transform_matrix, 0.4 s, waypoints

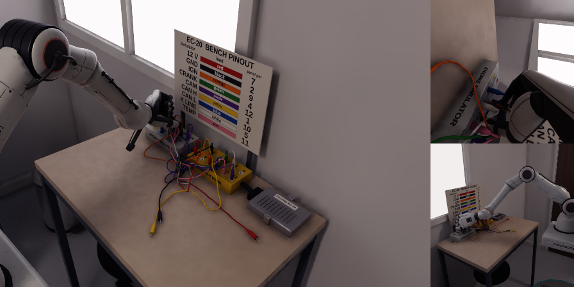R 857 250 85, 82 -28 -50, 32 95 0, 3, tips 24 49 155, 26 84 157, 9 62 106, -14 57 94, -30 56 84. Base. Camera 57 -570 778, 65 51 -57, 65 -76 6
matrix: -0.471 0.320 0.822 0.857 0.155 0.948 -0.279 0.250 -0.868 -0.004 -0.496 0.085; gripper: 0.003; thumb: 0.024 0.049 0.155; index: 0.026 0.084 0.157; middle: 0.009 0.062 0.106; ring: -0.014 0.057 0.094; little: -0.030 0.056 0.084
base: 0.000 0.000 0.000

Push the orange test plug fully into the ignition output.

matrix: -0.469 0.319 0.824 0.858 0.157 0.948 -0.277 0.250 -0.869 -0.001 -0.495 0.085; gripper: 0.000; thumb: 0.024 0.054 0.155; index: 0.026 0.078 0.157; little: -0.030 0.055 0.084
